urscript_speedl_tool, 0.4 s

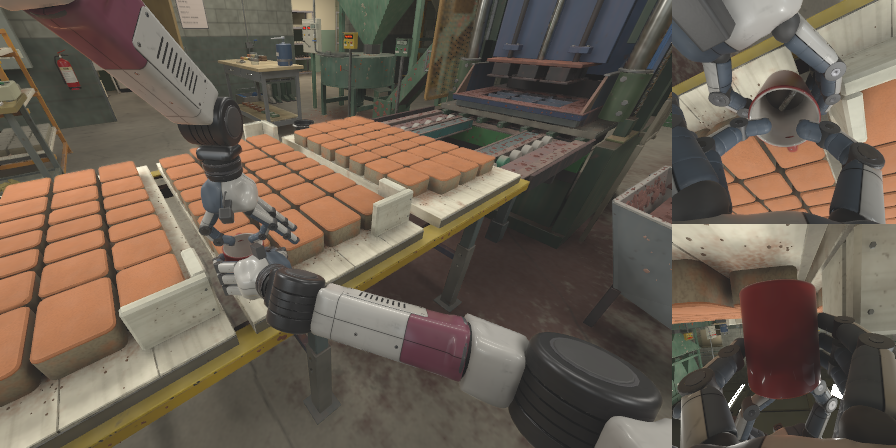R -183 389 433, -55 37 75, -80 0 -59, 71, tips 0 -47 145, 23 40 147, 0 42 147, -23 41 147. L -185 346 437, 1 100 0, -98 1 -18, 24, tips 0 22 129, 23 -102 129, 0 -20 131, -23 -100 132. Camera 1283, 0 57 82, 100 0 0

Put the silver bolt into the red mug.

speedl(in_tool([0.003, -0.017, -0.001, 0.00, 0.00, 0.00]), a=5) # right
rq_move(141) # right
set_thumb([0.000, 0.000, 0.000]) # right
set_index([0.000, 0.000, 0.000]) # right
set_middle([0.000, 0.000, 0.000]) # right
set_ring([0.000, 0.000, 0.000]) # right
speedl(in_tool([-0.001, 0.001, -0.011, 0.00, 0.00, 0.00]), a=5) # left
rq_move(165) # left
set_thumb([0.000, 0.029, 0.001]) # left
set_index([0.000, 0.000, 0.000]) # left
set_middle([0.000, -0.030, 0.000]) # left
set_ring([0.000, -0.001, -0.004]) # left
